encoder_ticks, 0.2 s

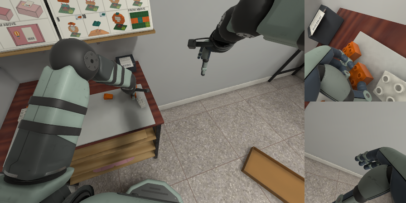R joints 154 14 41 96 46 -22 -11, 550 -117 1104, 0 0 -100, 100 0 0, 81, tips 13 -10 103, 18 89 104, 3 90 105, -11 90 102. L joints 121 0 13 91 25 5 17, 602 188 818, -1 0 -100, -95 -33 1, 17, tips 14 -18 90, 14 -58 91, 5 -36 60, -8 -34 54. Torso joints 673. Base. Camera 129 10 1398, 60 8 -79, 14 -99 0
3796,2208,2520,3138,2577,1800,1923,81,13,-10,103,18,89,104,3,90,105,-11,90,102,3421,2048,2200,3082,2328,2104,2238,17,14,-18,90,14,-58,91,5,-36,60,-8,-34,54,673,0,0,2048

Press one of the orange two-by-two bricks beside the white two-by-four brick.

3796,2208,2520,3138,2577,1800,1923,81,13,-10,103,18,89,104,3,90,105,-11,90,102,3422,2048,2200,3083,2328,2104,2239,2,15,-28,87,16,-48,88,5,-36,57,-8,-34,52,673,0,0,2048
